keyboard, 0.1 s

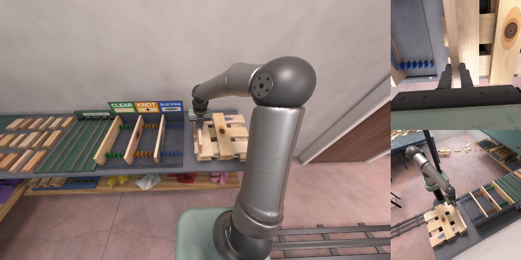R 22 543 507, 0 100 2, 100 0 5, 15. Base. Camera 738, 0 74 67, 100 0 0

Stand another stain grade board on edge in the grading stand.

> a19 s6 j1 x15
